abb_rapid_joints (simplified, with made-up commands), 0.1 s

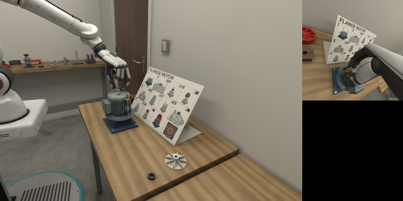R joints -10 -1 121 -53 44 51, 582 8 196, -3 -8 -100, 90 -44 1, 24, tips 21 45 176, 35 89 178, 9 91 178, -13 57 87, -31 57 78. Torso joints 504. Base. Camera 459 -889 512, 30 86 -41, 95 -32 3
MoveAbsJ [-9.6,-1.3,121.4,-53.4,44.1,51.5], v10, fine, tool0;
g_MoveTo 23.7;
Set_thumb [20.6,44.7,176.4];
Set_index [34.6,88.8,177.7];
Set_middle [9.1,90.5,178.0];
Set_ring [-13.3,56.9,86.9];
Set_little [-31.0,56.6,77.9];
Set_torso [503.9];
Set_base [0.0,0.0,0.0];

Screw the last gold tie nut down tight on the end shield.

MoveAbsJ [-9.6,-1.3,121.3,-53.4,44.1,51.5], v10, fine, tool0;
g_MoveTo 21.6;
Set_thumb [20.8,45.2,176.4];
Set_index [33.6,87.8,177.7];
Set_middle [9.1,87.5,178.0];
Set_ring [-14.3,57.9,91.9];
Set_little [-30.2,57.1,81.4];
Set_base [-0.1,-0.1,0.0];
